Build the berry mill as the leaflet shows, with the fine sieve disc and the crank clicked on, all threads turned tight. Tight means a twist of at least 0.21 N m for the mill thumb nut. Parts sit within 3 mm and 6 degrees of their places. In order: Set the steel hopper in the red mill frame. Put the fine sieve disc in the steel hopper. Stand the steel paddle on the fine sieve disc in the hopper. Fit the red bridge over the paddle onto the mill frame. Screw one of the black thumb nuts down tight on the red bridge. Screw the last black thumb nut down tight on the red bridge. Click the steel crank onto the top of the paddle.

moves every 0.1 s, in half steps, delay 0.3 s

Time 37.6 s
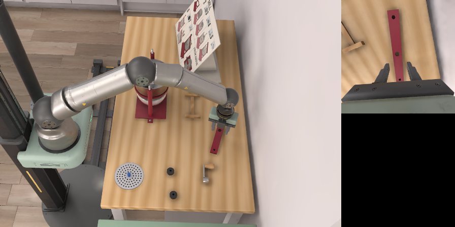C555 R557825458500600500595501469047e478724452

R500518500
R500510500
hold
hold
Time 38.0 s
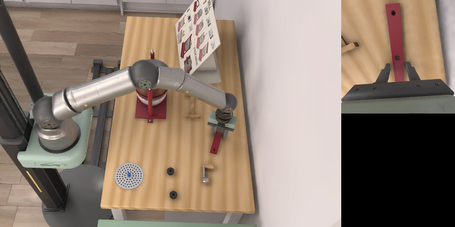C555 R557833458499600500595501470044e480728452

R500500500498500499460
R500500500498500499460
R500500500500500500468
hold
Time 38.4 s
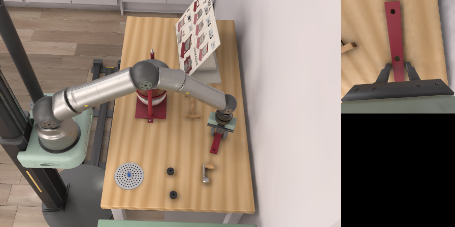C555 R557834458499600500595501470044e480729452

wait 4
R499492502
R497480503
R489460506
R478440513500498500500
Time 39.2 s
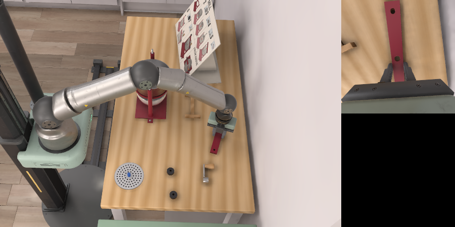C555 R557834458500600500595500470029e480729453

R464424523500494500500
R450420530500492500500e450424519
R439424537500492500500
R431428540500492500500
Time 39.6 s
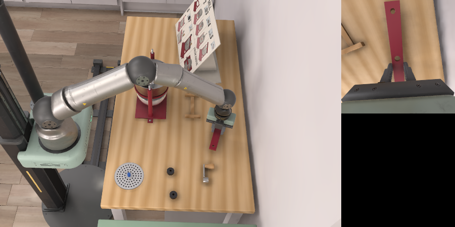C555 R555826459500600500595500470029e477722453

R429432541499492502500
R428434543499492502500
R427438545499492502500
R425440546500492500500
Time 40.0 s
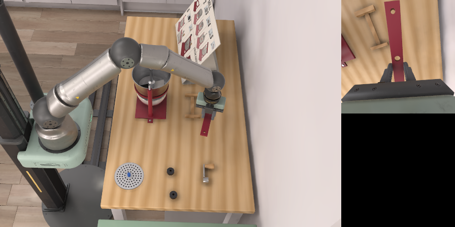C555 R542809467501600500597499476029e464705457

R423440545500492500500
R423442545499492502500
R422444547499492502500
R422446547499492502500
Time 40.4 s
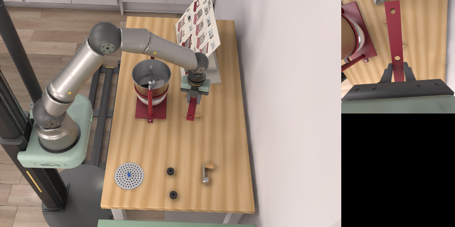C555 R525795477501600499598499482029e449691458

R422446547499490502500
R421448549500490500500
R419454549500492500500
R420462547500494500500
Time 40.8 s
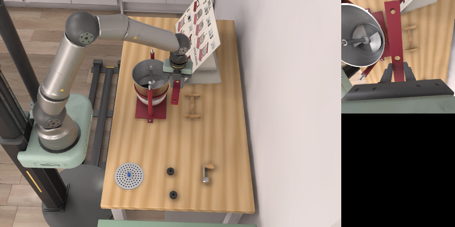C555 R508783487500600498599500489029e434682458

R433484541499494502500
R449502532
R474510518
R491512507
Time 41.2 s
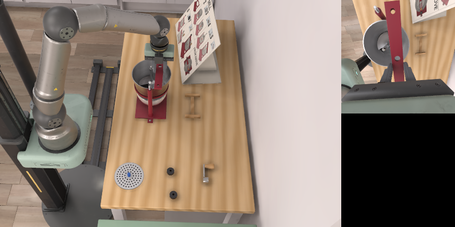C555 R490773498501600498600499495029e420677456

R497510501
hold
hold
hold
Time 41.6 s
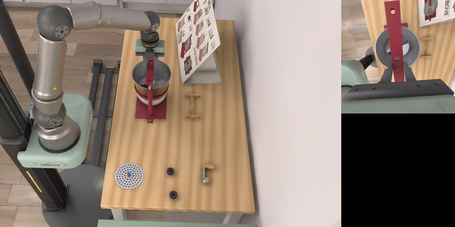C555 R483774502500600498600500497029e417676456

R500502500
R500506500503498499500
R502512501
R503516499502500501500
R501520498
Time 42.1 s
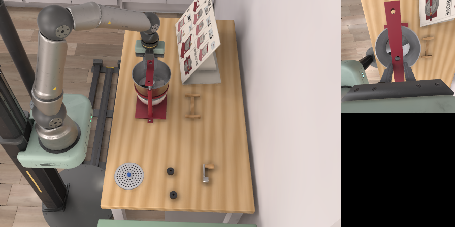C555 R483775502500600498600500497029e417676456

R500520500
R498520499
R500522500
R500522500
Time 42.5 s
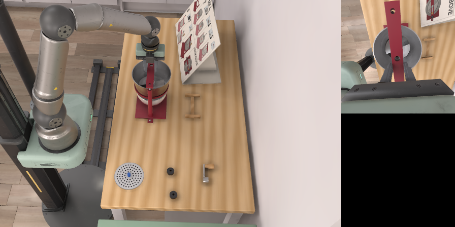C555 R483779502500600499600500497029e419676456

R500518500
R500512500
R500506500
hold
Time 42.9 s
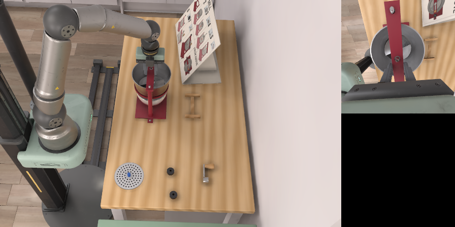C555 R483784502500600499600500497029e421677458

hold
R500500500500500500523
hold
hold
hold
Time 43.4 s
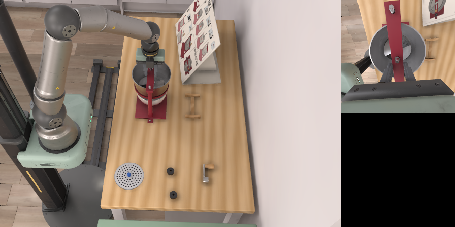C555 R483785502500600499600500497029e422678458

hold
hold
R500490500
R500478500
R501458492
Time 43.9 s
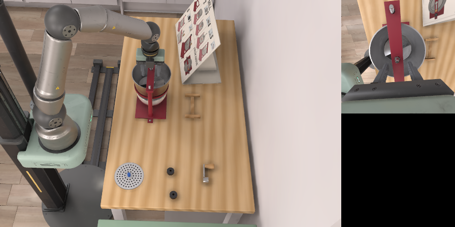C555 R483785502500600499600500497052e422678458

R505442482500498500500
R509442459500494500500
R513456437500490500500
R518480415500488500500
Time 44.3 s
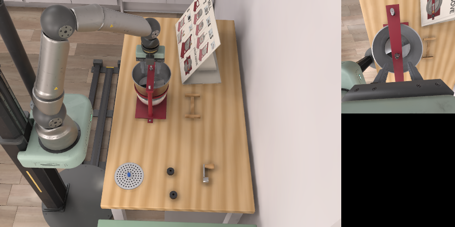C555 R483779501500600499600500497052e419677457

R520502403500484500500
R521518401500484500500
R521528401500484500500
R520534403500484500500
